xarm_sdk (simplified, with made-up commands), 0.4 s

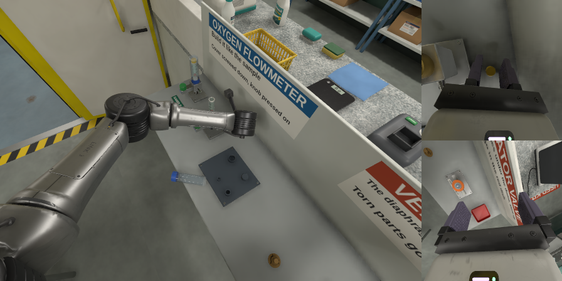R 290 -402 367, 46 6 -88, 71 -63 33, 94. L 652 192 35, 50 43 -75, 65 -76 0, 34. Base. Head 30 59. Camera 219 34 633, 44 26 -86, 50 -87 0
right.set_servo_cartesian([289.8, -401.6, 367.4, 159.6, -19.5, 55.6])
right.set_gripper_position(850)
left.set_servo_cartesian([652.2, 191.8, 34.7, -179.9, -41.1, 40.8])
left.set_gripper_position(312)
base.move(0.0, 0.0, 0.0)
head.move(30.1, 59.1)

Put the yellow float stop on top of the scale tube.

left.set_servo_cartesian([651.9, 191.9, 34.7, -179.9, -41.1, 40.8])
left.set_gripper_position(140)
base.move(-0.1, 0.0, 0.0)
